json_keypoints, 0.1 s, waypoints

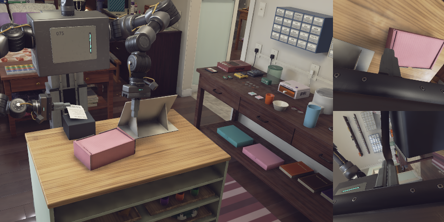R 308 -120 105, 3 100 -9, 0 -9 -100, 0. L 593 83 159, 17 -14 -98, 18 -97 17, 0. Base. Camera 1722 -448 771, -77 47 -43, 49 87 7
{"right": {"points": [305.1, -239.9, 115.6, 308.5, -119.5, 115.3, 308.4, -121.2, 95.4]}, "left": {"points": [572.6, 99.0, 276.4, 595.3, 73.0, 161.0, 591.6, 92.4, 157.7]}, "base": [0.0, 0.0, 0.000]}

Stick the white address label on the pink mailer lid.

{"right": {"points": [306.1, -239.4, 150.7, 308.6, -119.0, 149.4, 308.7, -120.9, 129.5]}, "left": {"points": [572.7, 98.7, 276.4, 595.4, 72.7, 161.0, 591.7, 92.1, 157.7]}, "base": [0.0, 0.0, -0.001]}
